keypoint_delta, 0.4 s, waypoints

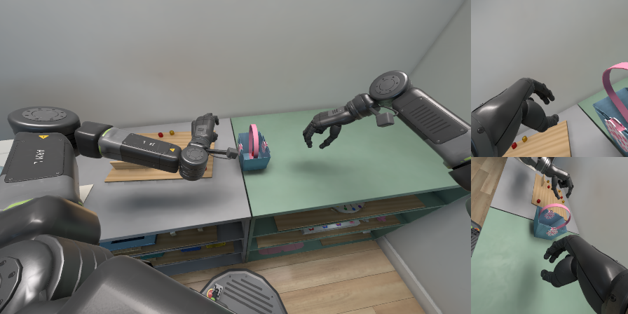R 271 368 403, 0 100 0, -94 0 35, 22, tips 15 28 125, 24 65 125, 6 65 125, -10 40 66, -21 39 60. L -83 358 483, 12 66 74, 6 74 -67, 30, tips 15 -24 124, 24 -69 126, 7 -69 125, -10 -40 66, -21 -39 59. Base. Head 22 44. Camera 508, -1 73 69, 100 2 0

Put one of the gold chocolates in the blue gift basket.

R500500500496499502505499499t500500500i500500500m500500500r500500500l499500500 L362501567462532451470549466t500500500i500500500m500500500r500500500l500500500 B500500500
